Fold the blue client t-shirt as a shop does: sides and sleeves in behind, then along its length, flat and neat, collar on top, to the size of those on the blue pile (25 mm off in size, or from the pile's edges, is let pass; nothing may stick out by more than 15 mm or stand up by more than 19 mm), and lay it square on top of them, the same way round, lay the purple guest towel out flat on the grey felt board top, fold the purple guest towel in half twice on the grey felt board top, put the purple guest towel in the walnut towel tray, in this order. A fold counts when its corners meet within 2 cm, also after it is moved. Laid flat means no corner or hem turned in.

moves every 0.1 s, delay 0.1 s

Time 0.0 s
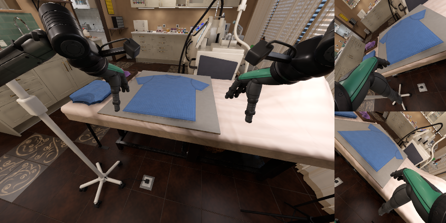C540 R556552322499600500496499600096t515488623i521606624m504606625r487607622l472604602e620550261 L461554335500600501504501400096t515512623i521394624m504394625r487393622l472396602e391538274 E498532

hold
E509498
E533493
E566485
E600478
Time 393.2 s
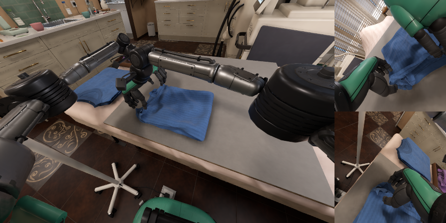C548 R464583336515599494409516539043t515518625i521576626m504576626r487576622l472578609e548534283 L482584376520597513410513542042t515482624i521424626m504424626r488424622l473421609e422541307 E515535

R507500497501500504500t500509498i500495499m500497499r500495500l500495500 L508499497498499504500t501492499i500505499m500502499r500505500l500506500
R509501496502500504500t500501500i500498500m500499500l500496500 L510501496499500504500t500497500i500503500m500504500l500503500
R511501495502500504500t500503500i500497500m500498500r500495500l500495500e523501499 L512501496499500504500t500498500i500503499m500501500r500505500l500505500
R513502493502500504500t500499501l500498500 L514502495498499504500t499501500i500501500m500501500r500502500l500501500
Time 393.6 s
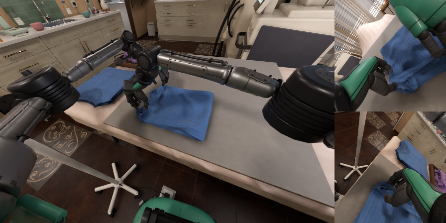C548 R468583334509600497408510539034t515524624i521572625m504573625r487571622l472574609e556536283 L485584375514598511409508541032t515476624i521429625m504428625r488429622l473426609e424540307 E515535

R514503493501500504500t500503500i500495500m500495500r500496500l501495500 L515502495498499504500t500497500i500504500m500505500r500504500l500504500
R515504493501500505500t500504500i500495500m500495500 L517503494498500504500m500504500l500504500e510495503
R515504493502500505500t500504500i500495500m500495500r500496500l500495500 L517503493498500504500i500504500m500505500r500505500l500505500
R515504493502500504500t500504500i500496500m500495500 L516504494499500504500t500497500i500504500m500505500l500504500
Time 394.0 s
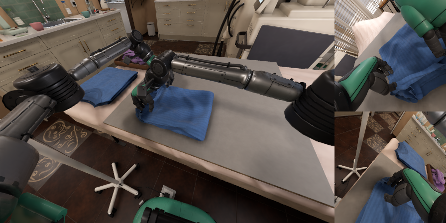C548 R473584332502600499408502539026t515527624i521567626m504568625r487567622l473568609e566537281 L492585372508599508408504540026t515474624i521433625m504432625r488433622l472431610e428539308 E515535

R513504494501500503500m500499500r500497500l500498500 L514504495499499503500t500497500i500504500r500503500l500503500
R510503496500500502500t500507498i500495499m500498499 L511503496499499503500t500497500m500503500
R507503497500500502500t499500500i500499500m500499500 L508502496t499500500i500501500m501500500
Rt500504499i500497499m500498500 L504501498t500495499i500503499m500502499
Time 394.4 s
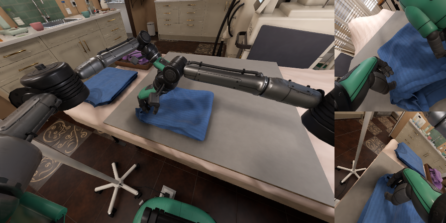C548 R478586330498600501408498539016t515532623i521562625m504565625r487563622l472566609e574539279 L497586370503600506408500539019t516471624i521437625m504437625r488437622l472434610e431539309 E515535

R501500499t500498501i500501500 Lt500501500i501500500m501500500
Rt500502500i500499500 Lt500496499i500502500m500501500
Rt501506498i500497499m500499499 Lt501492498i500504499m500502500
R500501499t500499500i500501500m500499500 L500501499t501488497i499506498m500503499
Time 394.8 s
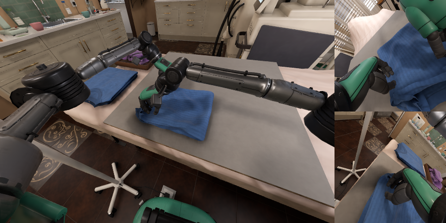C548 R478586329497600501408497539015t515533624i521561625m504563625r487563622l472566609e576540279 L498586370503600507408500539015t515468623i521439625m504437625r488437622l472434610e432539309 E515535

R502508498t500497501m500500501 L503508498t500503501i500498500m500499500
R504515498i500503501m500500501 L506515497i500495502m500498501
R504513498 L506513498
hold
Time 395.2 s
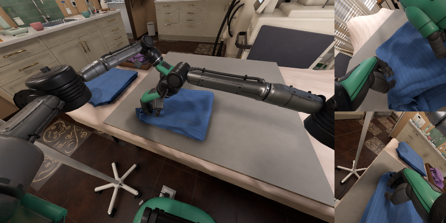C548 R480590329497600501408497539017t515531624i521563625m504563625r487563622l472566609e576542278 L499591369503600506408500539015t516468624i521438625m504437625r488437622l472434610e432540309 E515535

L500499499
R499499500
hold
hold
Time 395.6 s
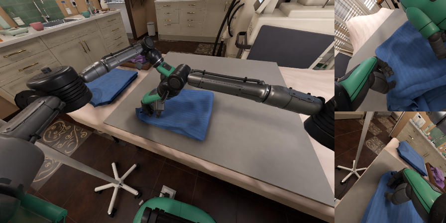C548 R480591329497600501408497539017t515531624i521563625m504563625r487563622l472566609e577542278 L499591369503600507408500539017t515469624i521437626m504437625r488437622l472434610e432541309 E515535

R500504500e500498500 L500505500
R500508499 L500508500
R500507499 L500507500
hold
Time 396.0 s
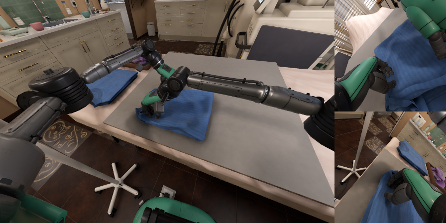C548 R480593329497600501408497539017t515531624i521563625m504563625r487563622l472566609e577542278 L499593369503600506408500539017t515469624i521437626m504437625r488437622l472434610e432542309 E515535

hold
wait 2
R500501500 L500501500
R500502500 L500503500
R500502500t499499500
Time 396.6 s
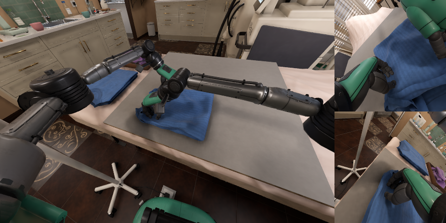C548 R480594329497600501408497539017t515531624i521563625m504563625r487563622l472566609e577543278 L499594369503600507408500539017t515469624i521437626m504437625r488437622l472434610e433542309 E515535

hold
Lt499500501
hold
Li501499499
hold
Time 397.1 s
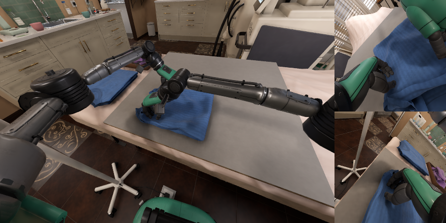C548 R480594329497600501408497539017t515531624i521563625m504563625r487563622l472566609e577543278 L499594369503600507408500539017t515469625i521438626m504437625r488437622l472434610e433542309 E515535

R500501500 L500501500
R500503500 L500502500
L500502500i499500501
hold
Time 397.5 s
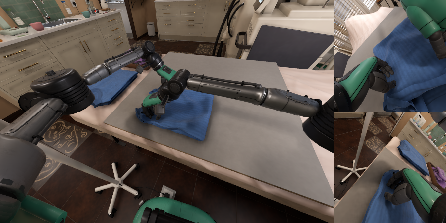C548 R480595329497600501408497539017t515531624i521563625m504563625r487563622l472566609e576543278 L499595369503600507408500539017t515469625i522437625m504437625r488437622l472434610e433543309 E515535

Rt500500501m500501500 L500501500
hold
Lt500501499
L500501500
R500503500 L500502500
R500504500 L500503500
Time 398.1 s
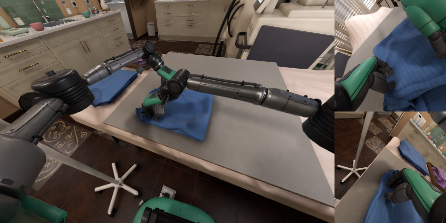C548 R480594329497600501408497539017t515531625i521563625m504563625r487563622l472566609e576543278 L499595369503600507408500539017t515469624i521438626m504437625r488437622l472434610e433543309 E515535

R500505500t499500499 L500503500
Li501499500
Lt501500501
hold
Lm499500500
Lt501499500
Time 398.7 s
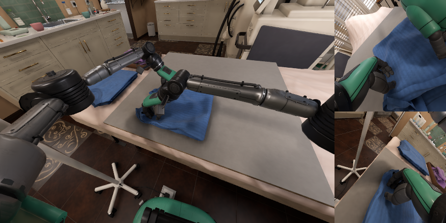C548 R479595329497600501408497539017t515531624i521563625m504563625r487563622l472566609e576544278 L499595369503600507408500539017t515470625i521438625m504437625r488437622l472434610e433543309 E515535

L500503500
L500504501
L500505500i500498500r500499499
Ri500501500 L499505500m501500500
hold
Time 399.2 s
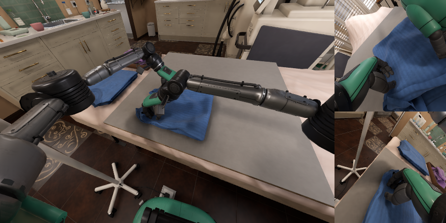C548 R480595329497600501408497539017t515531624i521563625m504563625r487563622l472566609e576544278 L499595369503600507408500539017t515470625i521438625m503437625r488437621l472434610e433543310 E515535

hold
Rm500501501 Lr500500501
Rt500500501
Li499498501
hold
Ri501500501
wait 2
Ri500501500 Li501498501
Rt500499500
Rt500499499 Lr500501500
Rt500497499i500503500m500503501r500502500l500502500 Lt501502500i500496501m499497500r500498500l500498500
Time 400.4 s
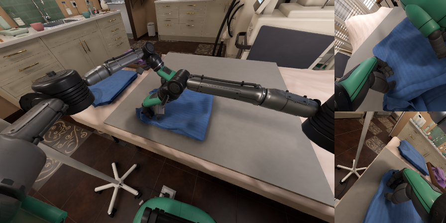C548 R480595329497600501408497539017t515531625i521563626m504563625r487563622l472566609e576544279 L499595369503600507408500539017t515469624i521437626m504437625r488436622l472434610e433543310 E515535

R499504501i500504500 L499505501i500495501m499496500r500497500
R498504501t500494500i499506500m500506501r500504500l500504500 L498505501t501505500i500492500m499494500r500495500l500496500
R497503501t500494501i499506501m500507501 L497504502t501506500i500492500m500495500r500495500
R497503502t500492501i500508501m500510501r500505500l500504500 L496504502t501508500i500491500m500494500r500494500l500496500
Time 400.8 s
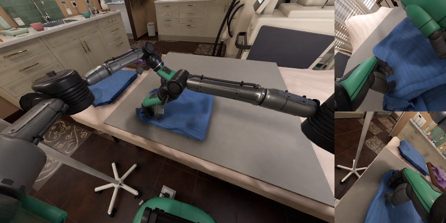C548 R479595329497600501408497539020t515529624i521565625m504564625r487566622l472568609e576544279 L499595370503600507408500539019t515469624i521436625m503434625r488434621l472432610e433543310 E515535

R497503502t500492501i500507500m500509501 L497504502t500509501i500491501m500494501r500494500
R498503502t500491500i500508499m500510500r500505500l500504500 L497504501t500511501i500489501m500493501r500493500l500496500
R498503501t500491500i500507499 L498504501t500510501
R497503501t500489500i500509500m500509500r500504500l500504500 L497504501t500512500i501488500m501493500r500494500l500495500
